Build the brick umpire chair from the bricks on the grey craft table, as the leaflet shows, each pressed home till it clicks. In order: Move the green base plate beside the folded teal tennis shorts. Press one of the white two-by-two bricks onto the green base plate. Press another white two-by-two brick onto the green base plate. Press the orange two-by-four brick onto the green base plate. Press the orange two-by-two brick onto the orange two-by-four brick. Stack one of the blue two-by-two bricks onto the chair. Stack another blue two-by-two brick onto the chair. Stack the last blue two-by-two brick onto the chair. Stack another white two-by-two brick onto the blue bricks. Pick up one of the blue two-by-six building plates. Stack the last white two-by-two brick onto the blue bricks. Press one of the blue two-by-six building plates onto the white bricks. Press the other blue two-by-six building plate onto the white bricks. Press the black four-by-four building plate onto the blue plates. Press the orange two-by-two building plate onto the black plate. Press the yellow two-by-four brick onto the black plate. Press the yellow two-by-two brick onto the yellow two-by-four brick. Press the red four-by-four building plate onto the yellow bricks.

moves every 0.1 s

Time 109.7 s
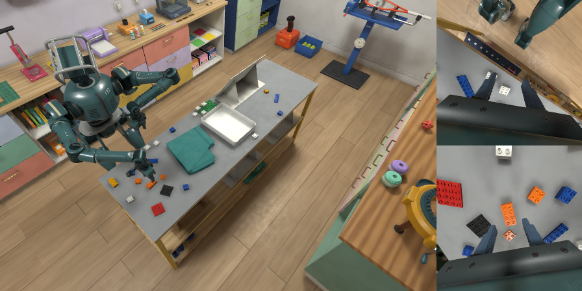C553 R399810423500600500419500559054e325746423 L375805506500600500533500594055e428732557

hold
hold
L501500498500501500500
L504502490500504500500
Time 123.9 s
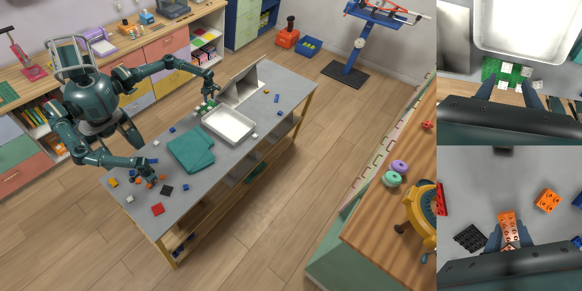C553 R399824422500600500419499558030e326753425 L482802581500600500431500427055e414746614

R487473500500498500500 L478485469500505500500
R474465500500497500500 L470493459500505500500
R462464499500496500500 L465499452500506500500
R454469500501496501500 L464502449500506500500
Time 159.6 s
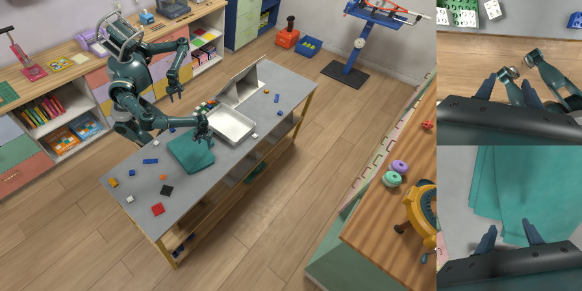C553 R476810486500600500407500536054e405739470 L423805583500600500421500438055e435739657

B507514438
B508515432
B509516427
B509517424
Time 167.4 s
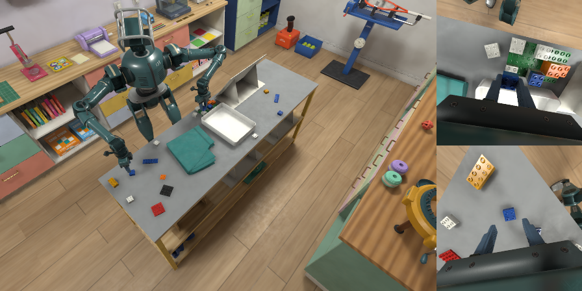C553 R365810442500600500475500597054e311739490 L473812570500600499568500573031e502742638

L500503502
L500506504
L500509504
L500510501
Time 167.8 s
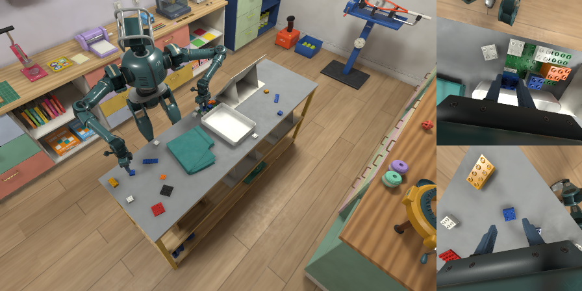C553 R365810442500600500475500597054e310739490 L473815571500600500568500573031e502743639

L500511500
L500511500
L500507500
hold
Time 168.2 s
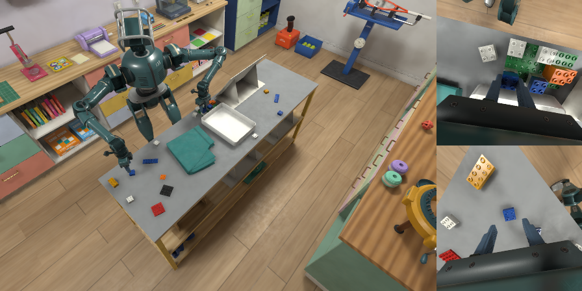C553 R365810442500600500475500597054e310739490 L473819571500600500568500573031e502745638

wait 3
L500500500500499500500
hold
L500502500
L500504500
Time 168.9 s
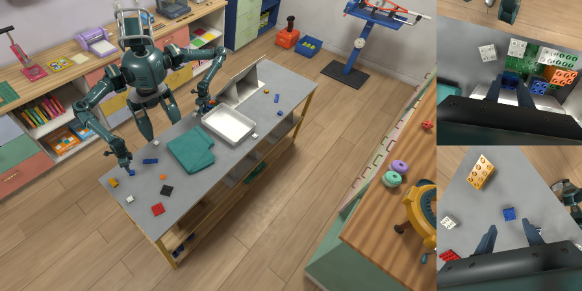C553 R365810442500600500475500597054e310739490 L473819571500600500568500574031e502745638

L500506500
L500508500
L500511500500500501500
L500513500
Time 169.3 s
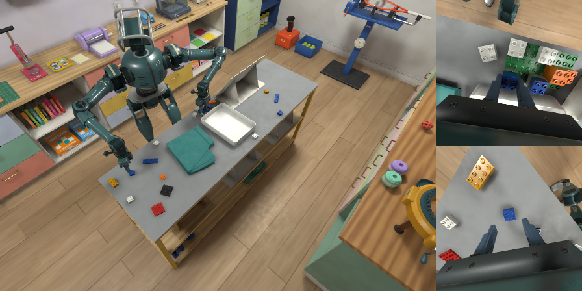C553 R365810442500600500475500597054e311739490 L473819571500600501568499574031e502745638

hold
hold
L501507501
L501502501
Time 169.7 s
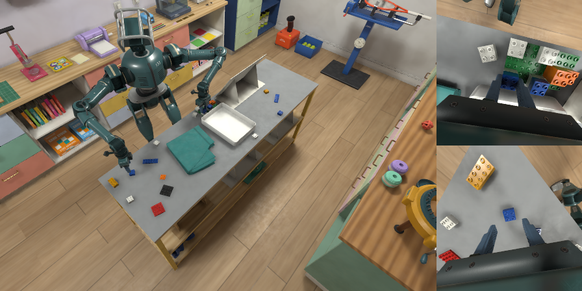C553 R365811442500600500475500597054e310739490 L473820571500600500568500574031e502745638

L500496500
L500494500
L500496500
L500498500
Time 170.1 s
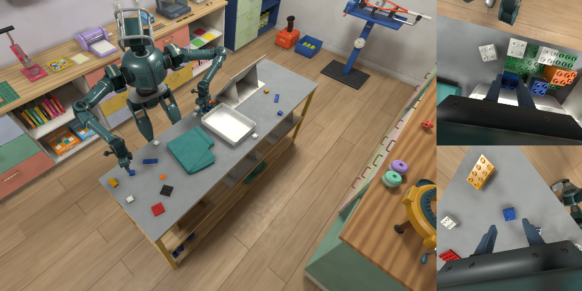C553 R365810442500600500475500597054e310739490 L473819571499600500568501574031e502745639

hold
hold
hold
L500500500498500500500
L500500500496500500500
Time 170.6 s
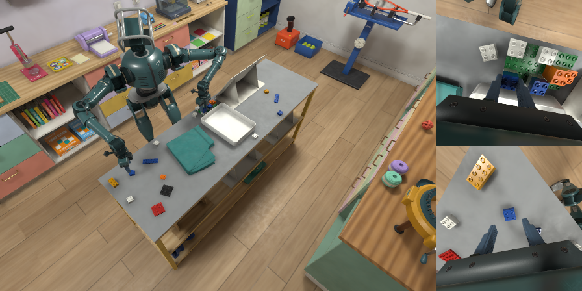C553 R365810442500600500475500597054e310739490 L473818571500600498568502574031e502745639

L500502501
L500506500499500501500
L500507500
L500506500499500500500
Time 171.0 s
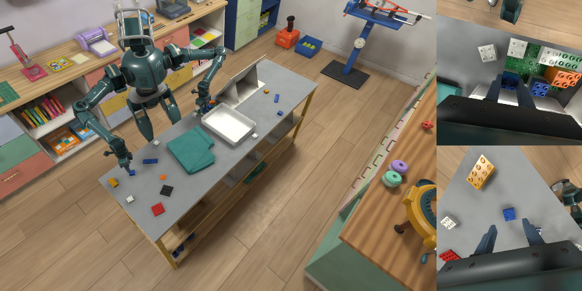C553 R365810442500600500475500597054e310739490 L473820571499600496568504573031e502746641

hold
hold
hold
L500506500
L500507500
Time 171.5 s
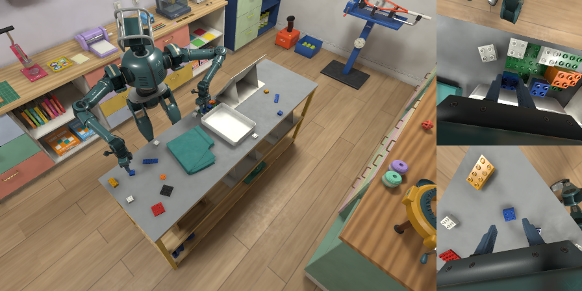C553 R365810442500600500475500597054e311739490 L473820572499600495568504573031e502746641

hold
hold
L500510500
L500511500
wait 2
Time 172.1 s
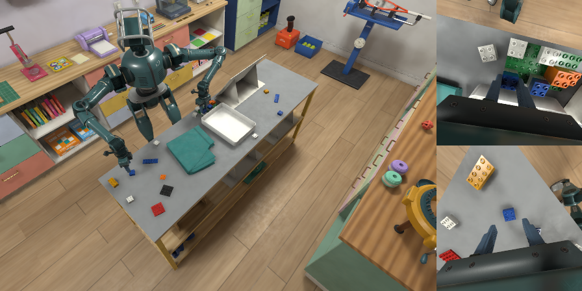C553 R365810442500600500475500597054e311739490 L473820571500600496568503573031e502746641

L500503500
L500495500500500501512
L500493500
L500496500499500500500
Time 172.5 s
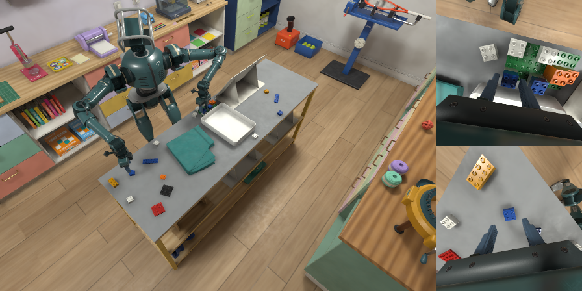C553 R365810442500600500475500597054e310739490 L473819571499600496568504573043e502746641

hold
L500499500
L500491501502500499500
L501484501504500499500
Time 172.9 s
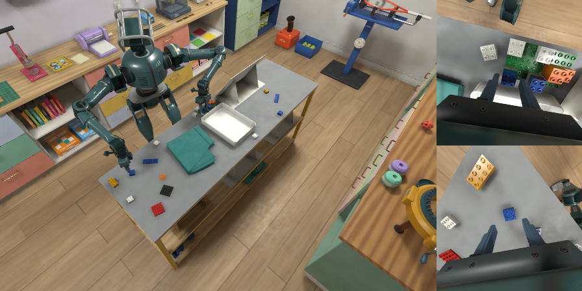C553 R365810442500600500475500597054e310739490 L473816572500600498568502574043e502745641

L501489500
L501497499501500500500
L500500499501500500500
hold
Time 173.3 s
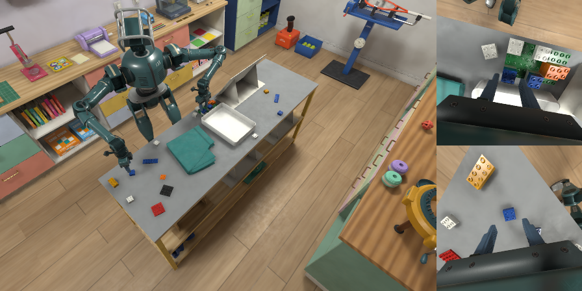C553 R365810442500600500475500597054e310739490 L473814571500600500568500574043e502744640

hold
L500500500500500500460
L500500500500500500460
L500500500500500500460
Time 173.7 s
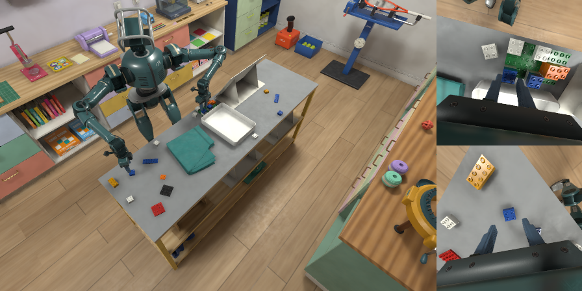C553 R365810442500600500475500597054e310739490 L473814571500600500568500574027e502744640

hold
hold
hold
hold
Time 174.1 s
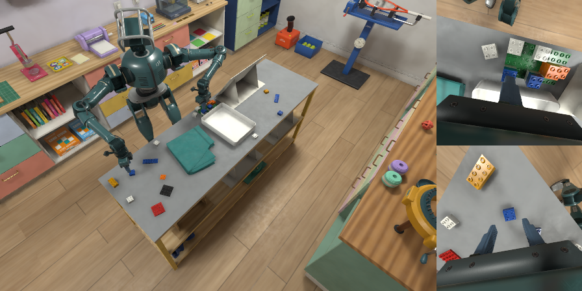C553 R365810442500600500475500597054e310739490 L473814571500600500568500574000e502744640

hold
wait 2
L500504500e500498499
L499507500e500499497
L499508500e500501497
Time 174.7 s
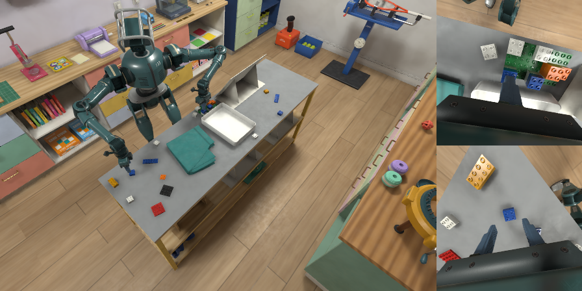C553 R365810442500600500475500597054e310739490 L473815571500600500568500574000e502743639

L500509500
L500508500
L500508501
hold
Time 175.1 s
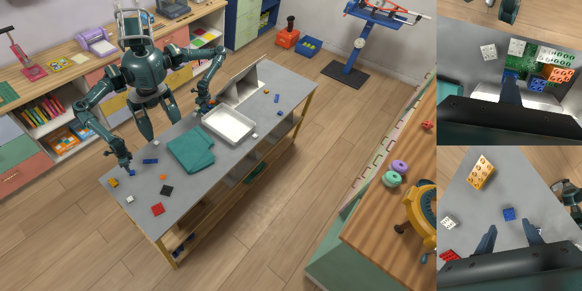C553 R365810442500600500475500597054e310739490 L473817571500600499568500574000e502744639

hold
R501508500 L500494501
R501516500 L500479501500499501500
R501517500 L501470500500498500500
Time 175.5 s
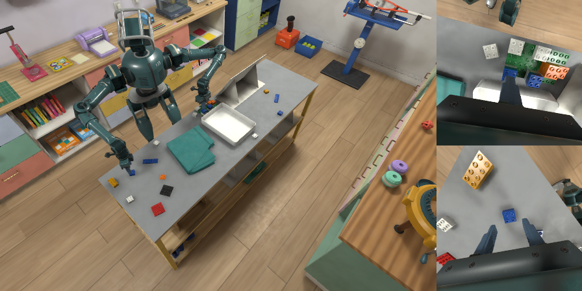C553 R366815442500600500474500597054e311741490 L473811571499600500567501574000e502743640

R500514500 L500472500
R500509499 L500484500
L500495500500500500540
L500500500500500500540
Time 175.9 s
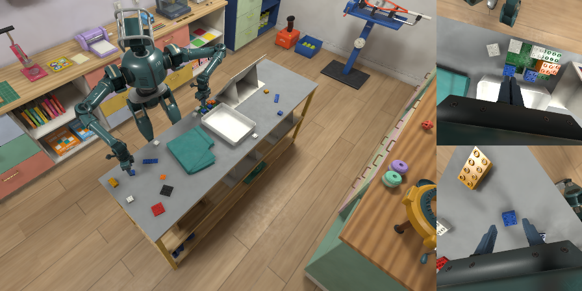C553 R366818442500600500475500597054e312743490 L473805571500600500566500575002e502741641

L500500500500500500540
L500500500500500500540
L500500500500500500534
hold
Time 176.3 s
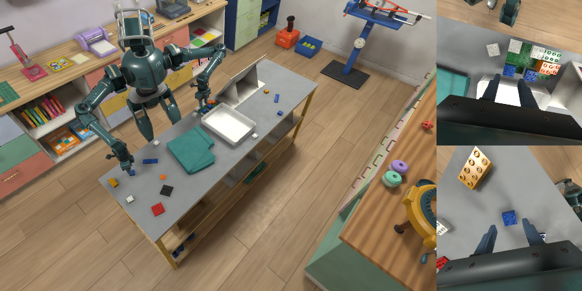C553 R366818442500600500474500597054e312742490 L473805572500600500566500575043e502741641

hold
hold
hold
hold
R498510501
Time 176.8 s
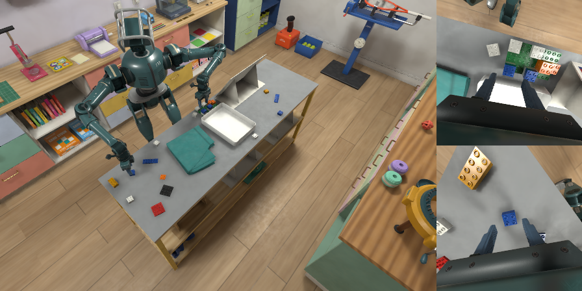C553 R366818442500600500474500597054e312742490 L473805572500600500566500575054e502741641

R497519501
R497519501
R499514501
R500509500
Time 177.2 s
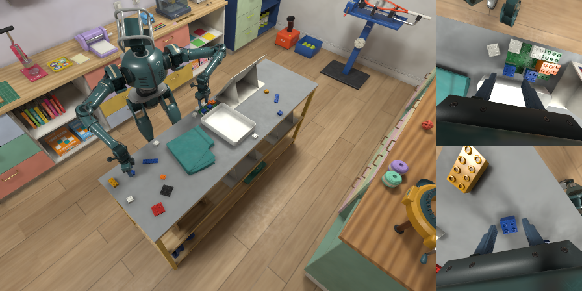C553 R365825442500600500475500597054e312745490 L473805571500600500566500575054e502741641

R501505500
R501502500
R500501500
R500500500500500500468
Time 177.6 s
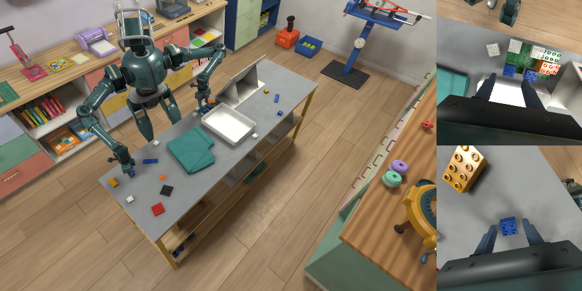C553 R365827442500600500474500597054e312746490 L473805572500600500566500575054e502741641

R500500500
hold
hold
hold
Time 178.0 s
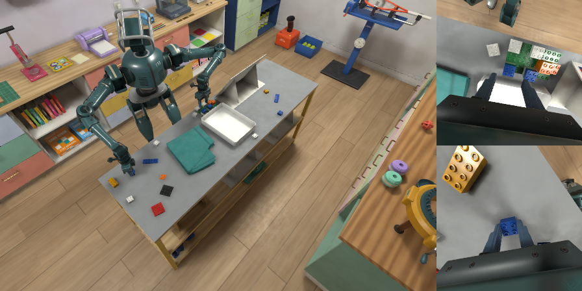C553 R365827442500600500474500597031e312746490 L473805572500600500566500575054e502741641

hold
hold
R500500500500500500492
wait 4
R500492500 L501496499500491500500
R503483502500498500500 L503492499500482500500
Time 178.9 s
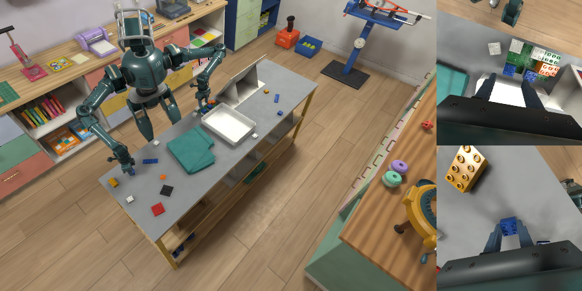C553 R365824442500600500474500597030e312746490 L473804571500600500559500581054e502740641

R514475511500491500500 L505489498500475500500
R526471521500484500500 L508489497500469500500e499493500
R537474529500481500500 L510489495500466500500
R544480534500479500500e517487497 L512489494500464500500
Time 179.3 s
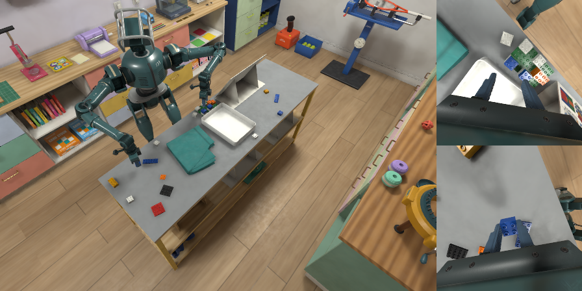C553 R378813453500600500451500587030e313741490 L477799570500600499514501599054e501738641

R546485536501479500500e524489496 L513490494500464500500
R546487537501479500500e527492496 L514492494501465500500
R547488537500478500500e530492497 L514492494501464500500
R546489536500479500500 L514492494500464500500
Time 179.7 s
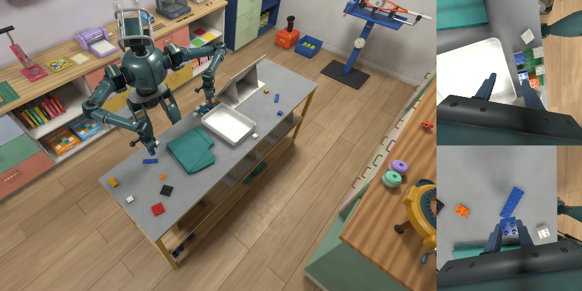C553 R398807469499600500425500567030e325736488 L483795567500600500460500592054e501737640

R547489537500479500500 L514493493500464500500
R546489537500479500500 L514494493500464500500
R543492534501481500500 L515494493500463500500
R538496529501484499500 L515494493500464500500e500496498
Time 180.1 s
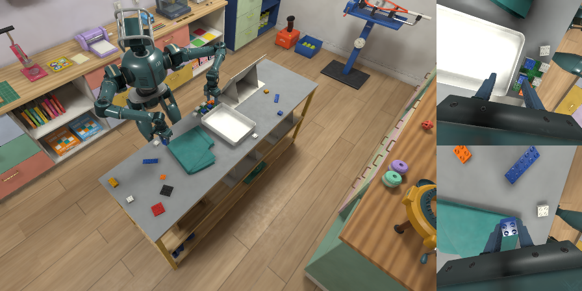C553 R415803483499600500410499544030e342734489 L489792565500600500422500562054e501736639

R530502523500486499500 L514494493500464500500e499493495
R520507516500490500500 L514494493500464500500
R510506508500495500500 L515494493500464500500
L515495493500464500500
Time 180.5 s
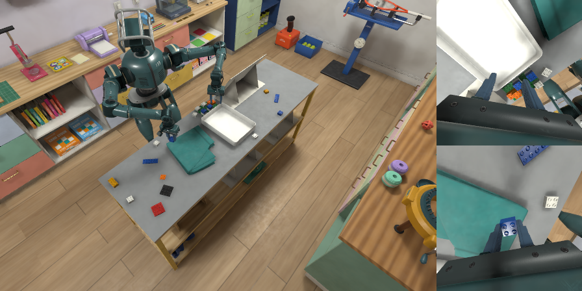C553 R425805491499600500405499530030e351736491 L496790562500600500401500512054e501734637

L515495493500463500500
L515495493500464500500e500496493
L515495493501464500500e499493493
L515495493500464500500
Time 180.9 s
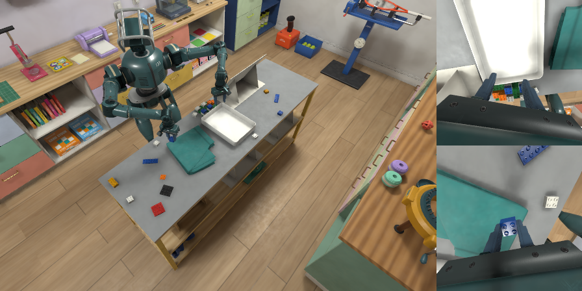C553 R425805491499600500404499530030e351736491 L503787558500600500413500450054e501733634

L515494493500463500500
L515495493500464500500
L515496493500464500500
L514495493500464500500e499495492
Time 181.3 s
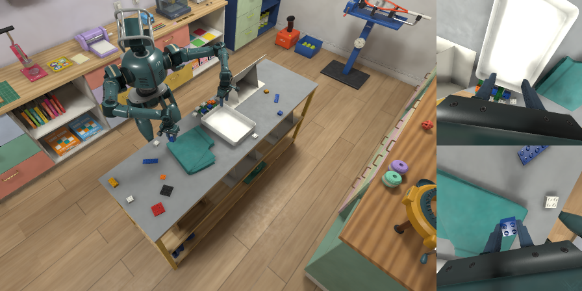C553 R425805491500600500405500530030e351736491 L510785556499600500453499412054e501732631

L515494493500464500500e499494490
L515494493500464500500e499495490
L515495493500464500500e499496490
L515495493500464500500e498495491
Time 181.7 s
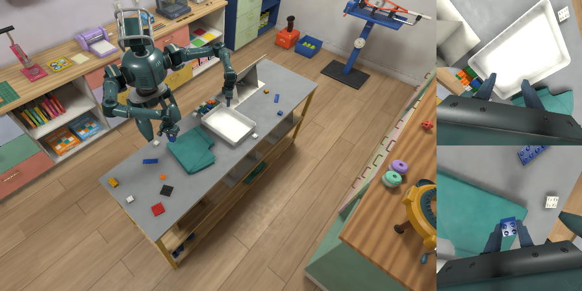C553 R425805491500600500405500530030e351736491 L517782553499600500507500400054e500730627

L515496493501464500500
L515495493501464500500
L515495493500464500500
L515496493500464499500
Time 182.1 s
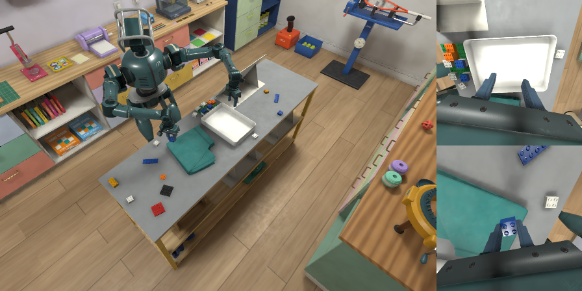C553 R425805491500600500405500530030e351736491 L524780550499600500559500419054e500729622

L515496493500464499500
L515497492500464500500
L516498492500464500500e496496485
L516498493500464500500
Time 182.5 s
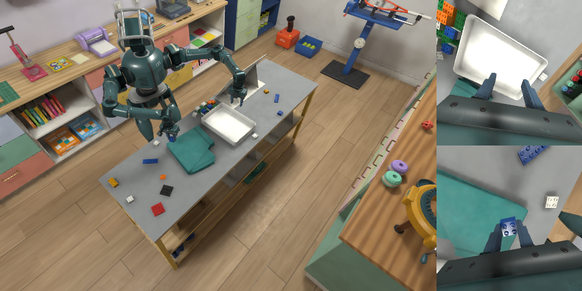C553 R425805491500600500405500530030e351736491 L531779547499600500593500463054e499728615

L514499494500467500500
L512502494500471500500
L509504495500476499500
L505505497501483499500
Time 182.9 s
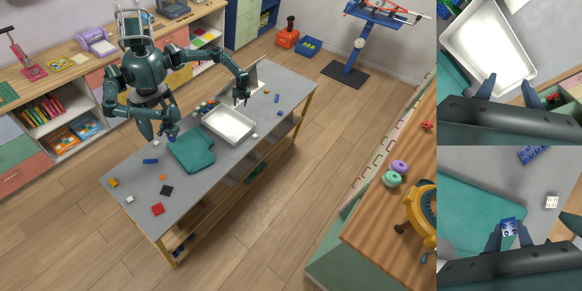C553 R425805491500600500405499530030e351736491 L535779545500600499600500500054e497728610

L502504499500491500500
L501501500
L500500501500500500500
hold
hold
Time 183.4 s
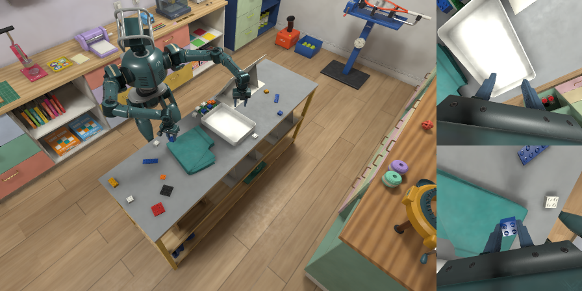C553 R425805491500600500405499530030e351736491 L536781545500600500600500509054e497729609

B499501499
B498504498
B497507497
L501500500 B496509496
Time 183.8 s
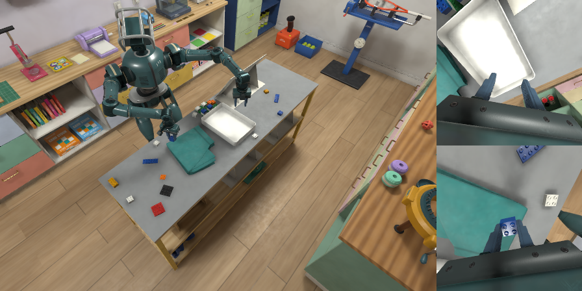C553 R425805493500600500405500530030e351736492 L536780545500600500600500508054e498729610

B494512494
B493515492
B492517491
B490519490
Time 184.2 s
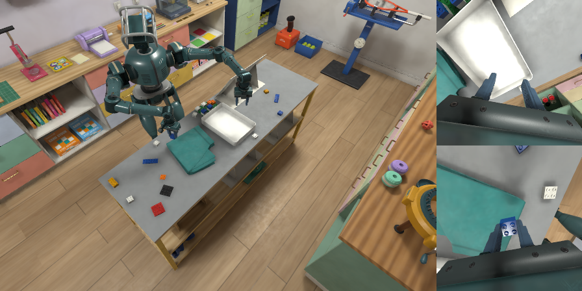C553 R426805498500600500405500533030e352736499 L539780548500600500600500505054e501729613

B489522489
B489524488
B488527487
B487529486
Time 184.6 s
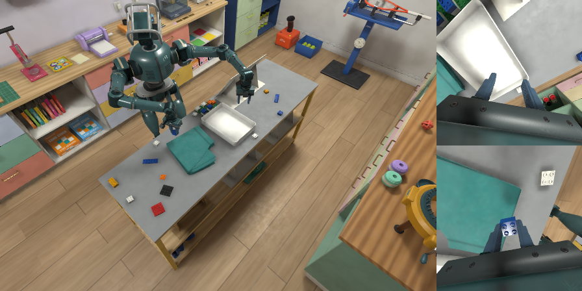C553 R428805506500600500407500536030e354736510 L542781552500600500600500501054e507729618

B485530484
B485531483
B484533483
B484535483
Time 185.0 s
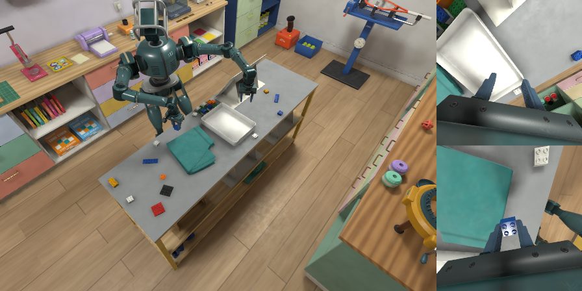C553 R430805516500600500409500541030e357736524 L546780556500600500600500497054e516729625

B483536482
B483537481
B482537481
B482538481
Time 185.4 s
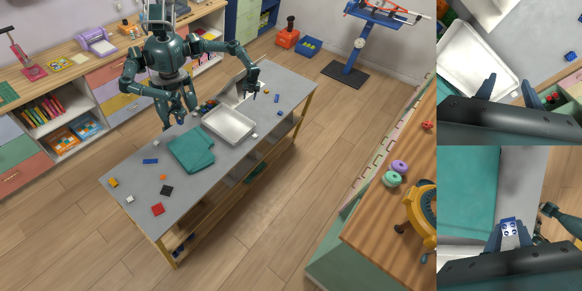C553 R434805530500600500411500546030e361736541 L553780563500600500600500490054e525729632

B482539480
B482540480
B481539480
B481539480
